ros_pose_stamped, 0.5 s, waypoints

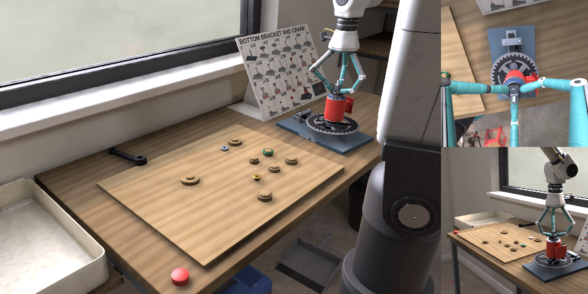R 158 -696 132, 0 0 -100, -90 -43 0, 25, tips 0 -18 166, 17 10 167, -17 10 167. Base. Camera 72 459 532, 33 -82 -46, -93 -38 0
pose: {position: {x: 0.1578, y: -0.6960, z: 0.1315}, orientation: {x: -0.846, y: 0.533, z: 0.001, w: 0.002}}
gripper: {position: 0.0248}
thumb: {thumb_x: 0.0000, thumb_y: -0.0180, thumb_z: 0.1660}
index: {index_x: 0.0166, index_y: 0.0097, index_z: 0.1669}
middle: {middle_x: -0.0165, middle_y: 0.0096, middle_z: 0.1673}
base: {forward: 0.0000, left: 0.0000, turn_left: 0.000}

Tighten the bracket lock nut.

pose: {position: {x: 0.1574, y: -0.6962, z: 0.1317}, orientation: {x: -0.408, y: 0.913, z: 0.001, w: -0.001}}
gripper: {position: 0.0079}
thumb: {thumb_x: 0.0000, thumb_y: -0.0076, thumb_z: 0.1610}
index: {index_x: 0.0017, index_y: 0.0012, index_z: 0.1578}
middle: {middle_x: -0.0010, middle_y: 0.0000, middle_z: 0.1573}
